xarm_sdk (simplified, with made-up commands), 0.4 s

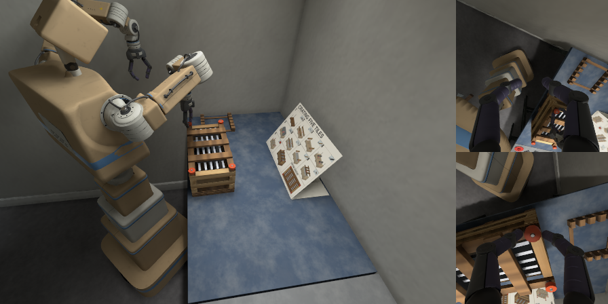R 397 -100 175, 0 0 -100, 89 46 0, 32, tips 0 -24 146, 0 25 147. L 380 209 350, 0 0 -100, 94 -34 0, 34, tips 0 26 146, 0 -25 146. Base. Camera -229 -816 821, 60 43 -68, 60 -80 2
right.set_servo_cartesian([396.7, -100.0, 175.3, -179.9, -0.1, 117.5])
right.set_gripper_position(216)
right.move_thumb(0.0, -23.7, 145.6)
right.move_index(0.0, 24.9, 146.7)
left.set_servo_cartesian([380.4, 208.9, 349.8, -180.0, 0.1, 70.1])
left.set_gripper_position(230)
left.move_thumb(0.0, 25.5, 145.9)
left.move_index(0.0, -25.2, 146.3)
base.move(0.0, 0.0, 0.0)

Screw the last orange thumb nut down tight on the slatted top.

right.set_servo_cartesian([397.5, -99.5, 178.9, -180.1, -0.3, 172.4])
right.set_gripper_position(238)
right.move_thumb(0.0, -26.7, 145.6)
right.move_index(0.0, 26.0, 146.7)
left.set_servo_cartesian([380.2, 208.8, 350.0, -179.9, 0.1, 70.0])
left.move_thumb(0.0, 25.1, 145.4)
left.move_index(0.0, -24.6, 146.2)
base.move(0.0, 0.1, 0.0)
